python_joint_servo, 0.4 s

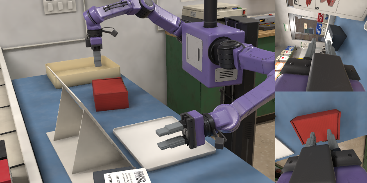R joints 128 1 49 57 -5 -103 73, 583 -36 1066, 0 0 -100, -5 -100 0, 36. L joints 80 111 85 93 -143 17 -45, 498 681 1017, 99 12 -10, -10 -1 -100, 32. Torso joints 698. Base. Camera 749 1532 1481, -20 -92 -34, -97 23 -5
right.servo_j([2.241, 0.022, 0.856, 0.990, -0.084, -1.801, 1.282])
right.gripper.move(0.036)
left.servo_j([1.394, 1.934, 1.475, 1.624, -2.501, 0.299, -0.781])
left.gripper.move(0.032)
torso.move(0.698)
base.move(0.000, 0.000, 0.000)

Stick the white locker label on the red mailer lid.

right.servo_j([2.244, 0.026, 0.856, 0.997, -0.085, -1.799, 1.281])
left.servo_j([1.226, 1.644, 1.450, 1.028, -2.748, 0.879, -0.737])
